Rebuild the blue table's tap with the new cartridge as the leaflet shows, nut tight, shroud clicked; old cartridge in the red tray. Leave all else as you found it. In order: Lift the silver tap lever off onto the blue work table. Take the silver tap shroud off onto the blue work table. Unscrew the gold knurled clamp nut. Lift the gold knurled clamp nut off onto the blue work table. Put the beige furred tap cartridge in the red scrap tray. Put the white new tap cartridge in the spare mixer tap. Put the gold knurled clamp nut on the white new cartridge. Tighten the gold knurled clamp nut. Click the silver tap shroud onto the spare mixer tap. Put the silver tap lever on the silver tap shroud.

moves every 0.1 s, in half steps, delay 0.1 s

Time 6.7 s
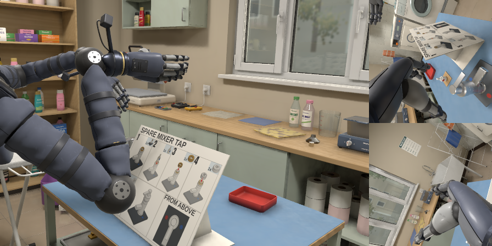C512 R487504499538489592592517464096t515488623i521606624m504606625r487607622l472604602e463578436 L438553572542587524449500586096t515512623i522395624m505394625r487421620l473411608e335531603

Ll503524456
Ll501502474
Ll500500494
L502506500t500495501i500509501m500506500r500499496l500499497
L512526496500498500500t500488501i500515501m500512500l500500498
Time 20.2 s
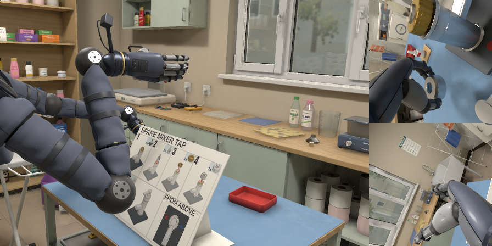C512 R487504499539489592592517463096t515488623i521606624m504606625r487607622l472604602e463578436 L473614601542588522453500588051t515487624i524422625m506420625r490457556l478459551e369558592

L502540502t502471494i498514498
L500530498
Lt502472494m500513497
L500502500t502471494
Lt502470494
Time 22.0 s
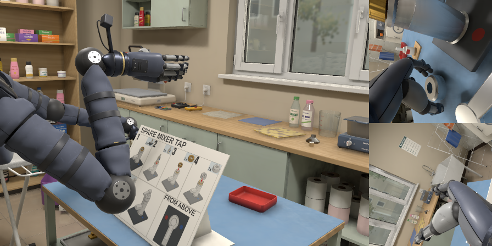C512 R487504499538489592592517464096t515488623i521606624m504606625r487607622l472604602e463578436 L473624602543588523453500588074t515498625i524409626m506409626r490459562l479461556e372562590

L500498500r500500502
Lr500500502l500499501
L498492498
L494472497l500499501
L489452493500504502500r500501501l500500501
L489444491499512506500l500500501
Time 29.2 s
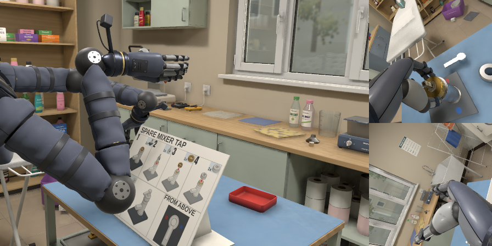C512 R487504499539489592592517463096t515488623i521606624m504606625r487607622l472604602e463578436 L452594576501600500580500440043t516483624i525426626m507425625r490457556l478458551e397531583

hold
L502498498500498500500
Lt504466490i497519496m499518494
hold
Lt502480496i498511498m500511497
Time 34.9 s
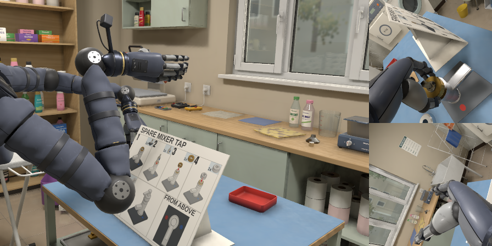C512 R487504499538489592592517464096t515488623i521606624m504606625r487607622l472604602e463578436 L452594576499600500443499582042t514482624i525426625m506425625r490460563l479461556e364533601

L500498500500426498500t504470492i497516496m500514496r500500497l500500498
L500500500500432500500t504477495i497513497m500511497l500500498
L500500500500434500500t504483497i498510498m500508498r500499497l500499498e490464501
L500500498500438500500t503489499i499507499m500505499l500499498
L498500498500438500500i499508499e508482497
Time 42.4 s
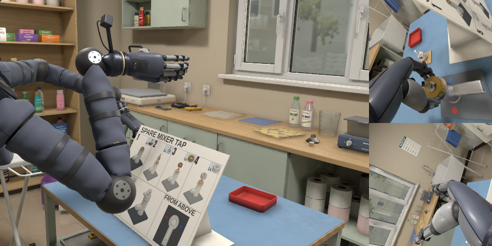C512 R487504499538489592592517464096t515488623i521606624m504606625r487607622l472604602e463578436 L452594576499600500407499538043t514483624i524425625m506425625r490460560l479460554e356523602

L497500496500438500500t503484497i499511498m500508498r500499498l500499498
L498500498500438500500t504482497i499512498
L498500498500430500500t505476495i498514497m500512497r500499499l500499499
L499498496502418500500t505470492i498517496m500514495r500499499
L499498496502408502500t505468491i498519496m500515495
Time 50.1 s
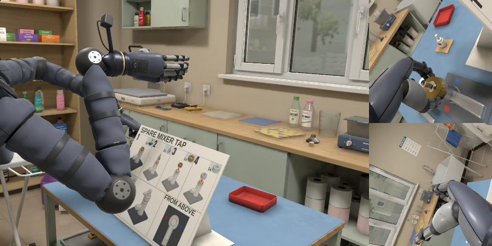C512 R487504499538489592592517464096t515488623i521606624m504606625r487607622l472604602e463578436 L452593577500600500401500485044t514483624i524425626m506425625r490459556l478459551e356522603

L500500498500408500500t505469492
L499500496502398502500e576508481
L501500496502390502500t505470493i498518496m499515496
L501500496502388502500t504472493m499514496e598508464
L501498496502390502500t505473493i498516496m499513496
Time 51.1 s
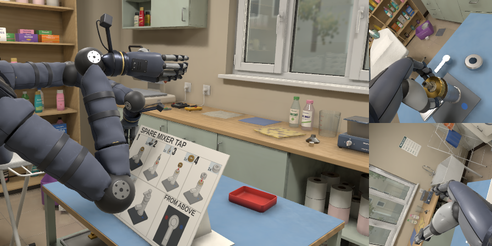C512 R487504499539489592592517463096t515488623i521606624m504606625r487607622l472604602e463578436 L452593576500600500549499413043t515484624i523425626m506426625r490457556l478458551e393525587

L504498497500406502500e546466453
L504498499500448500500t504474494m500512497
hold
hold
hold
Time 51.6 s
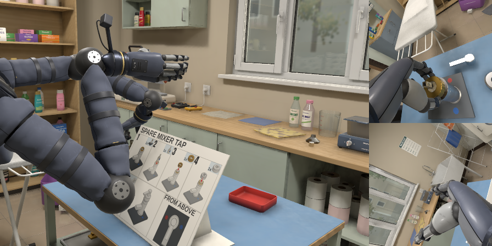C512 R487504499538489592592517464096t515488623i521606624m504606625r487607622l472604602e463578436 L452593576500600500587500450043t515483624i524425626m506425626r490457556l478458551e402519579

Lt502484497i499510498m500508498
Lt500497500i500502500m500501500
L502500500500504500500t500501500i500499500m500499500
L502500500500508500500t500503500i500498500m500498500
L502500500500522500500t500503500i500497500m500497500
L502498500500540500500t500506500i500494500m500494500r500501501l500501501
L500498500500568500500t500503500m500494500r500501502l500502504e482470513
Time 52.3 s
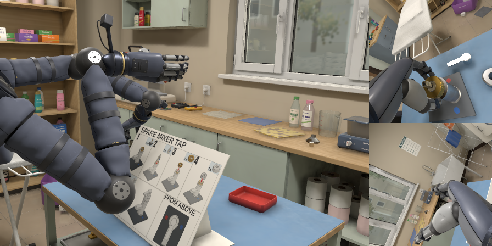C512 R487504499538489592592517464096t515488623i521606624m504606625r487607622l472604602e463578436 L452593576500600500580500440050t515487624i524421626m506422626r490457556l478458551e401518579

L500500500500594502500t500501500i500497500m500497500r500502506l500501503
L498498500500608500500r500501504l501501506
L498498500500610500500i500501500r500501506e446464536
L498500500500608500500r500501505l501501504
L500500500500608500500l500500502
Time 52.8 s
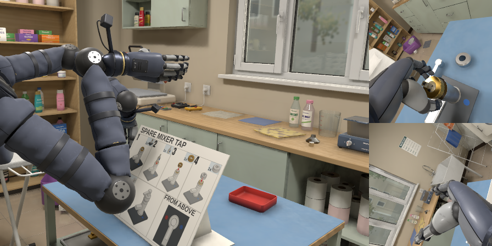C512 R487504499538489592592517464096t515488623i521606624m504606625r487607622l472604602e463578436 L452593576500600500502500400056t515489624i524418626m506418626r490459563l479460558e392510586

L500500500500608500500r500500502l500500501e412506553
L500500498500608500500r500500501e402524554
L498500500500608498500
L498500502498606498500
L500498502498592498500
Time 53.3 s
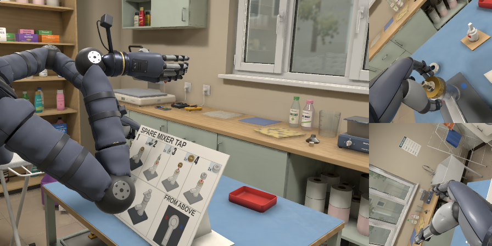C512 R487504499538489592592517464096t515488623i521606624m504606625r487607622l472604602e463578436 L452593576499600500416500445056t515489624i524418626m506418626r490460566l478461559e370511598

L500500502500578498500
L500500502500568500500
L502500502498560500500
L503498504498554500500e492506503
L503500504500552500500e487536510
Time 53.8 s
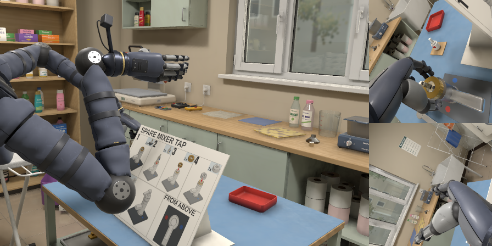C512 R487504499538489592592517464096t515488623i521606624m504606625r487607622l472604602e463578436 L452593576499600500400499510056t515489624i524418626m506418626r490460566l478461559e360509600

L500500502500552498500e484558512
L500500500500556500500e491566509
L498500500500566500500e501576506
L500500500500574500500e520574497
L500502500500586500500
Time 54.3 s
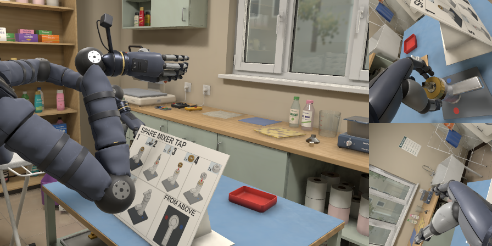C512 R487504499538489592592517464096t515488623i521606624m504606625r487607622l472604602e463578436 L452593576499600500420499560056t515489624i524418626m506418626r490460566l478461559e358524602

L500500500500600500500
L502500500500608498500
L502500498500610500500e601508460
L500500498500582500500
L502498500502538500500
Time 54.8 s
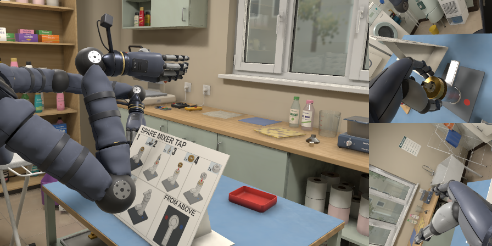C512 R487504499539489592592517463096t515488623i521606624m504606625r487607622l472604602e463578436 L452593576500600499499501600056t515489624i524418626m506418626r490460566l478461559e377533596

L498500502502510502500
hold
hold
Lt500499500m500502500
Lt500491500i500509500m500506500
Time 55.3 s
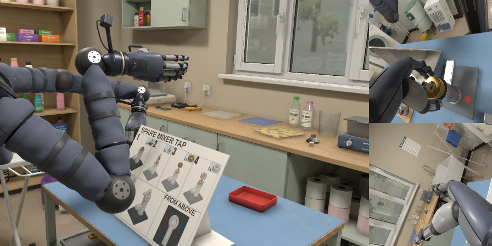C512 R487504499538489592592517464096t515488623i521606624m504606625r487607622l472604602e463578436 L452593576500600500508500600056t515489624i524418626m506418626r490460566l478461559e382533594

L500500500500498500500t500490500i500510500
L500500500500496500500t500495500i500505499m500506499
L500500498500492500500t500500499i499503499m500503499
L500500498500480500500t501484497i499511498m500508498r500500499l500500499
L500500500500460500500t503466491i498519496m500515495r500500497l500500497
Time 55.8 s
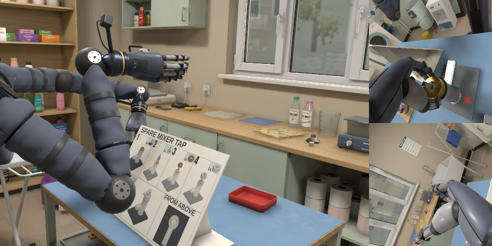C512 R487504499538489592592517464096t515488623i521606624m504606625r487607622l472604602e463578436 L452593576500600500503500600047t514486624i524424625m506424625r490460566l478461559e381533594

L498500502502430500500t506454484i497524494m499521493l501500497e435492529
L498500502502406500500r500500497
L498498500500400498500i497524493r500500497l501499498
Re500502500 L500498500500402498500t506460487i497523494m500518494l501499498e428466520
L500500500500412500500t505465489i498520495m501516495r500500497l500500498
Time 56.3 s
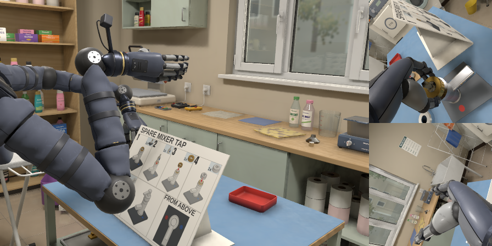C512 R487504499538489592592517464096t515488623i521606624m504606625r487607622l472604602e463578436 L452593576500600500435499576042t514482624i524425625m505425625r490460561l479460555e364531601

L500500500500426500500t505470492i497517496m501514496r500500497l500500498e465460507
L500500500500436498500t504476494i498515497m501511497l500500498
L498500498500438500500t504480496i498513498m500509498r500499497l500499498
L498500498500438500500t503482497i498511498m500508498l500499498e490492501
L500500498500436500500i498512498e492522503
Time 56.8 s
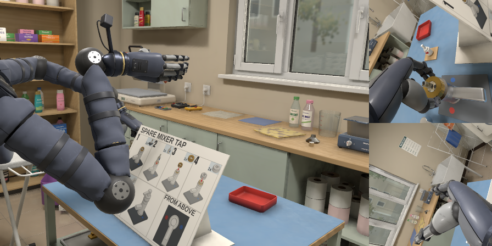C512 R487504499538489592592517464096t515488623i521606624m504606625r487607622l472604602e463578436 L452593576500600500402500521043t514483624i524425626m506424625r490460558l479459552e356522603

L498500498500436500500t504480497m500509498r499499499l500499499
L498500498500428502500t505475495i498515497m500512497r499498499
L500500498502416502500t505471493i498517496m500514496
L500500498502406502500i498518496
L500500498500398500500t505472493i498517496e574510482
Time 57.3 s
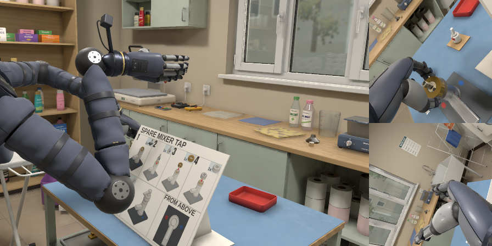C512 R487504499538489592592517464096t515488623i521606624m504606625r487607622l472604602e463578435 L452593576500600500411500455043t514483624i524425626m506425625r490458556l478458551e358526602

L500500498500392500500m500513496
L500500498500388502500e596512464
L502500498501388504500
L502500498501390504500t505473494e590510453
L500500498501390504500e588476449
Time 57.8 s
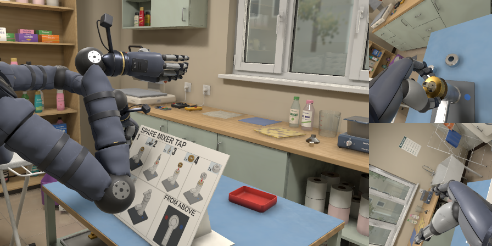C512 R487504499539489592592517463096t515488623i521606624m504606625r487607622l472604602e463578436 L452593576501600499490499401043t514483624i525425626m506425625r490458556l478458551e380530595

Re500500502 L500500498501388504500e583452444
L502500498501388504500t505474494i497515497m500511497e571450444
L502500498500388502500e565454443
L502500498500406502500t505475494e544464454
L502498498498448500500t505474494
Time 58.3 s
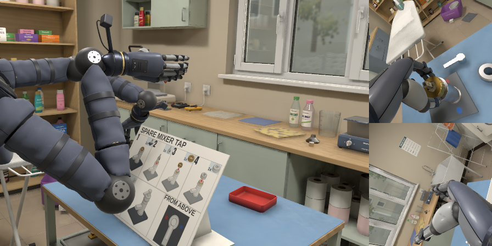C512 R487504499539489592592517463096t515488623i521606624m504606625r487607622l472604602e463578436 L452593576500600501579500439043t515483624i524425626m506425625r490458556l478458551e399520582

L502498500498484500500t504473494i498516497m500512497
hold
hold
Lt503483497i499510498m501507498
Lt500497500i500502500m500501500
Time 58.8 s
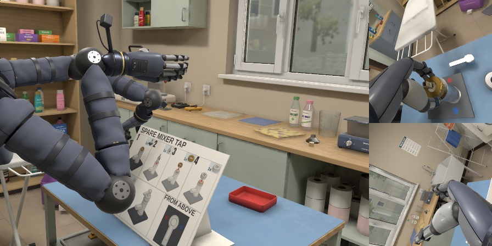C512 R487504499538489592592517464096t515488623i521606624m504606625r487607622l472604602e463579436 L452593576501600500587500450043t515483624i524425626m505425625r490458556l478458551e402518579

L500500500498502502500t500501500i500499500m500499500
L502500500498508502500t500503500i500498500m500498500
L502500500500522500500t500503500i500496500m500497500e498486500
L500500498500540500500t500505500i500494500m500494500r500501501l500501501
L498500498500568500500t500504500m501495500r500503503l500500503
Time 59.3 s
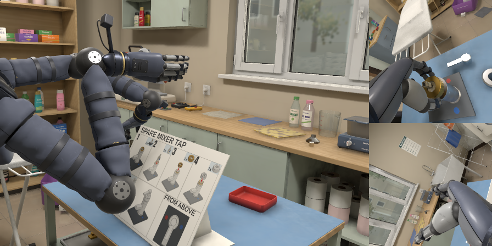C512 R487504499538489592592517464096t515488623i521606624m504606625r487607622l472604602e463579436 L452593576500600500580500440050t515487625i524421626m505421626r490458556l478458551e402517579

L498498500500594500500t500502500i500498500m501497500r500502506l501502505
L498498500500606500500m501500500l500501503e458464530
L500500500500608500500t500499500l501502505
L500500500500610500500r500500502e440470537
L500500498500610500500r500500502l501501503
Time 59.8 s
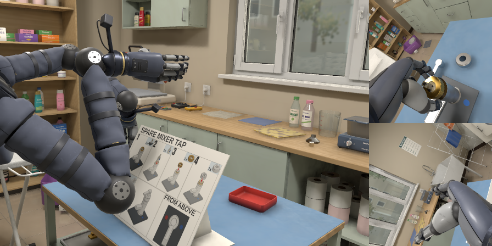C512 R487504499538489592592517464096t515488623i521606624m504606625r487607622l472604602e463579436 L452593576500600500503500400056t515489625i524418626m506418626r490460562l478461557e392510586

L498498498500608500500r500500502l500500502e412506553
L498500500498608500500r500500502e401528556
L498500502498608500500r500500502
L498500502500606498500
L500500502500592498500
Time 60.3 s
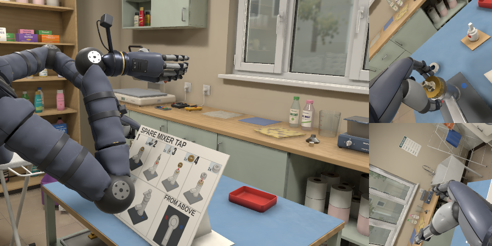C512 R487504499538489592592517464096t515488623i521606624m504606625r487607622l472604602e463578436 L452593576499600500416499445056t515489625i524418626m506418626r490460565l478461560e370510598

L500500502498576498500
L502500502498568500500
L502500502498560500500
L503498504500552498500
L501498504500550498500e489528508
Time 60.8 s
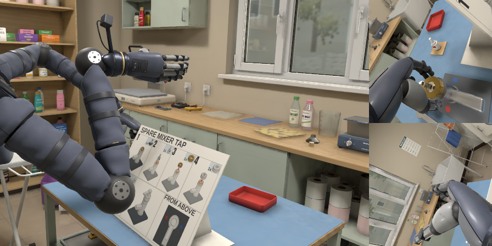C512 R487504499538489592592517464096t515488623i521606624m504606625r487607622l472604602e463579436 L452593576499600500400499509056t515489625i524418626m506418626r490460566l478461560e360509600

L500500502500550500500e486554512
L498502500500554500500e489570512
L500500500500566500500e499582508
Re497500494 L500500500500574500500e514580500
L500502500500584500500
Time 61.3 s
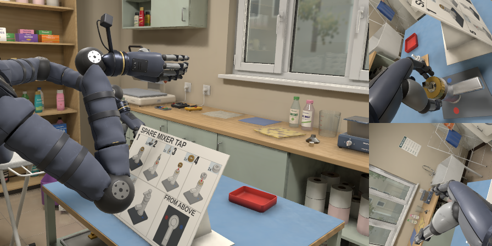C512 R487504499538489592592517464096t515488623i521606624m504606625r487607622l472604602e463578436 L452593576499600500419499558056t515489625i524418626m506418626r490460566l478461560e358522602

L500500500500596500500
L502498500500606500500
L502500498500610500500
L502500498500586500500
L502498500500544500500
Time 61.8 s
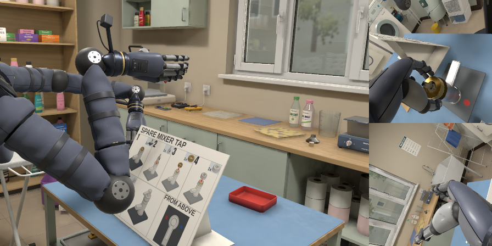C512 R487504499539489592592517463096t515488623i521606624m504606625r487607622l472604602e463578435 L452593576500600499496501600056t515489625i524418626m506418626r490460566l478461560e376533597

hold
hold
L498500500
hold
hold
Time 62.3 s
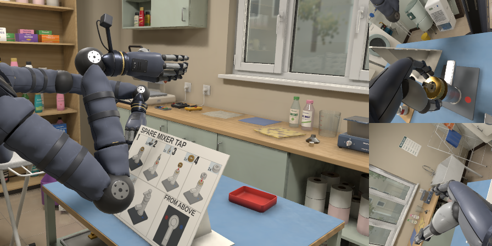C512 R487504499538489592592517464096t515488623i521606624m504606625r487607622l472604602e463578435 L452593576500600499507501600056t515489625i524418626m506418626r490460566l478461560e381534594

L500500500t500492500i500508500m500505500
L498500500502498500500t500490500i500510500
L500500500500496500500t500495500i500505500m500505500
L500500500500492500500t501502500i500502500m500506500
L500500500500480500500i500502499
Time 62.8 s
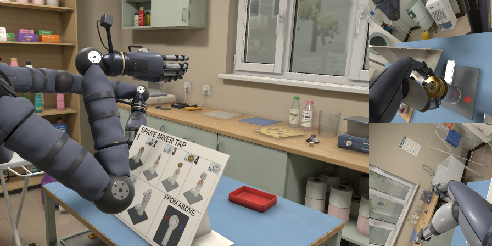C512 R487504499538489592592517464096t515488623i521606624m504606625r487607622l472604602e463578435 L452593576500600500505500600047t514485625i524423626m506423626r490460566l478461560e381534594

L500500500500462500500t502483497i499512498m500507498r500500499l501500499e462494517
L500500502500430500500t503465491i498519495m499514494r500500497l501500497
L498500502500406500500t505454483i497525493m499520491e418482534
L498498502500398498500t504457485i497524493m499519493r500500497
L500498502500402498500t505460487r500500497l501499498e424470521
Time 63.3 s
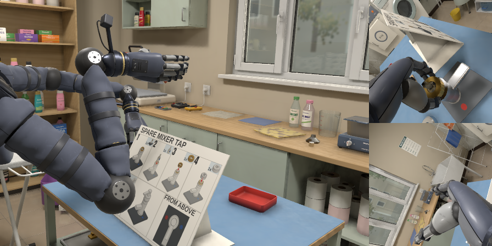C512 R487504499538489592592517464096t515488623i521606624m504606625r487607622l472604602e463578436 L452593576499600500449499586042t514483624i525426625m505426625r490460563l479461557e368532599

Re499498496 L500498500500414500500t505463488i496522494m500518494l501499498
Re502500500 L500498500500426500500t504467491i496519496m500515496r500500497l501499498e467460507
L498498500500434498500t504474494i497516497m501512497r500499497l500500498
L498498500500438500500t503479496i498514498m501509498l500500498
L498500498500438500500t503483497i498513498m501508498r500499497l500500498e492492501
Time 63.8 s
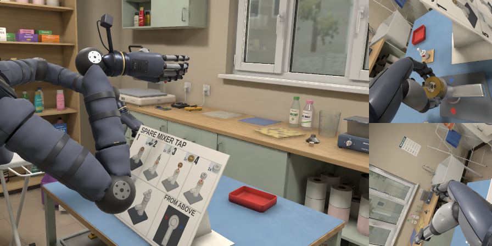C512 R487504499538489592592517464096t515488623i521606624m504606625r487607622l472604602e463578436 L452593576500600500405500531043t514483624i524425626m506425625r490460559l479460554e356523603

L500500498502436500500t502486498i498511498m500507498l500499498
L498500500502434500500t503486498r500499498
L498500500500424502500t504483497i498513497m500509497l500499499
L498500498500414502500t504477495i498516496m500512496r500498499l500499499
L500498498500406500500t504472494i498518496m500514496
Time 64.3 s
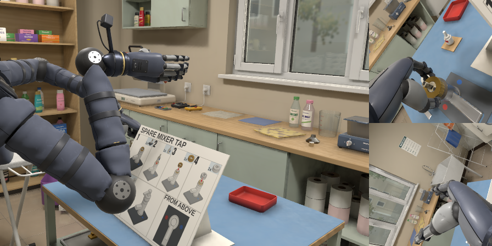C512 R487504499538489592592517464096t515488623i521606624m504606625r487607622l472604602e463578436 L452593576500600499405500468044t514484624i524425626m506425625r490458556l478459552e357523602

L500498498500398500500t504470493i498519496m500514496
L500498498502392502500t504469492m500514496e593508471
L500498498502390502500t504470492
L500498498502388502500t504471493i497518496m500513496e595514457
L500498498501388504500t504473494i497516496m500512497e588510453
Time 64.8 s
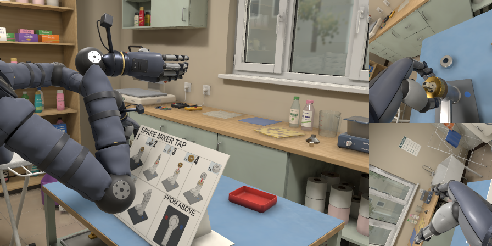C512 R487504499539489592592517463096t515488623i521606624m504606625r487607622l472604602e463578436 L452593577501600500472500404043t514483624i525426626m506426625r490457556l478458551e376527597

L499500496499390504500t504475494m500511497e586484450
Re498500498 L499500496498390502500t504476495i497515497m499510497e577460445
L499500496500390502500t504478496i497514497e569448444
L499498496501390504500m500509498e563458443
L502496498498410502500t503479496e546464453
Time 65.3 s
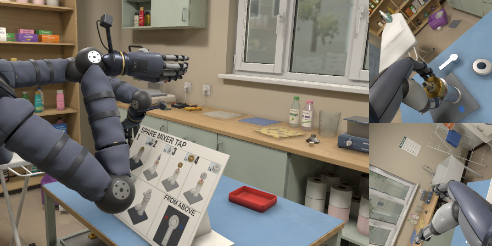C512 R487504499539489592592517463096t515488623i521606624m504606625r487607622l472604602e463578436 L452593576501600500567500426043t515484625i524426626m506426625r490457556l478458551e396521584

L502490500498452500500t502477495
L502488498t502476495i498516497m500510497e509482489
L500490498t503475495m500511497
Lt503475494i498516496
hold
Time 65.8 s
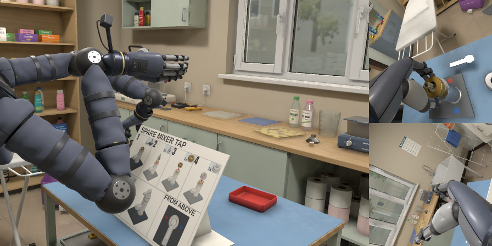C512 R487504499538489592592517464096t515488623i521606624m504606625r487607622l472604602e463578436 L452591576500600500587500450043t516484625i524426626m506426625r490457556l478458551e402515578

Lm500510497
hold
hold
L498498498t501474494m500510497
hold
hold
